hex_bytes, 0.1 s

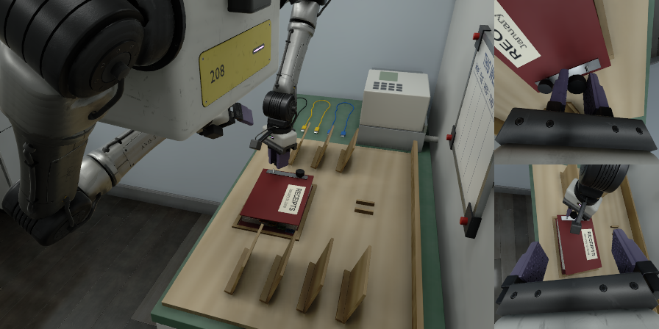R -49 436 904, 55 55 63, 83 -47 -31, 94. L 80 618 1028, 0 100 0, -59 0 81, 25. Base. Camera 721, -1 52 85, 100 2 0

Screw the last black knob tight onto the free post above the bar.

80080080080080080000080583E80C8028057EDFFF800800800
